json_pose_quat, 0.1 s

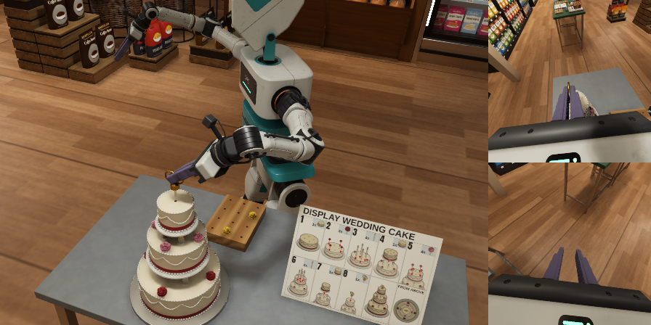R 602 -506 1155, 62 -7 -78, -12 -99 0, 30. L 519 558 1251, 62 -46 -64, -60 -80 0, 4. Base. Camera 637 1495 1979, -25 -77 -59, -96 29 4
{"right": {"position": [0.602, -0.506, 1.155], "rotation": [0.020, 0.942, -0.056, 0.329], "gripper": 0.030}, "left": {"position": [0.519, 0.558, 1.251], "rotation": [0.134, 0.858, -0.289, 0.404], "gripper": 0.004}, "base": [0.000, 0.000, 0.000]}

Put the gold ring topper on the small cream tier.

{"right": {"rotation": [0.019, 0.943, -0.057, 0.329]}, "left": {"position": [0.519, 0.557, 1.246], "rotation": [0.137, 0.860, -0.288, 0.399], "gripper": 0.000}}
